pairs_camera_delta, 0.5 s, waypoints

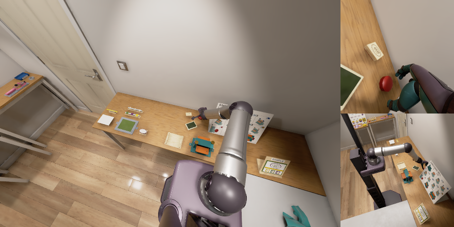R 311 19 1131, 35 46 81, -19 -81 55, 67, tips 15 6 124, 24 88 125, 6 88 125, -10 40 66, -21 39 60. Base. Camera 1816, 0 -55 -83

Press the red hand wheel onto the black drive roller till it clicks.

position x=-2 y=-8 z=+15 rotation rx=+0.6 ry=-0.6 rz=-1.7 grip=+1 thumb thumb_x=+0 thumb_y=+0 thumb_z=+0 index index_x=+0 index_y=+0 index_z=+0 middle middle_x=+0 middle_y=+0 middle_z=+0 ring ring_x=+0 ring_y=+0 ring_z=+0 little little_x=+1 little_y=+0 little_z=+0 | base forward=+0 left=+0 turn_left=+0.0
